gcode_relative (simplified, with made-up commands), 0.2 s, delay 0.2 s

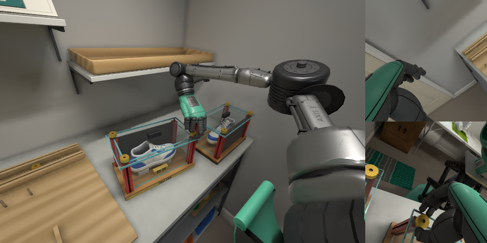R 421 -414 178, 1 -2 -100, -98 21 -1, 26, tips 15 25 124, 24 66 125, 6 66 126, -10 40 66, -22 39 59. L 443 427 421, 0 1 -100, -100 0 0, 96, tips 15 12 123, 21 -106 124, 4 -106 125, -13 -107 122, -28 -104 102. Base. Head -42 26. Camera 127 -61 495, 61 -60 -52, -66 -75 9

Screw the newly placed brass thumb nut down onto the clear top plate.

T1 G91 G1 X1.1 Y-0.4 Z-0.3 A0.2 B0.1 C-4.6 S19.0
T1 M100 (thumb) 1.3 0.1 0.0
T1 M100 (index) 0.0 -3.1 0.0
T1 M100 (middle) 0.0 -0.5 0.1
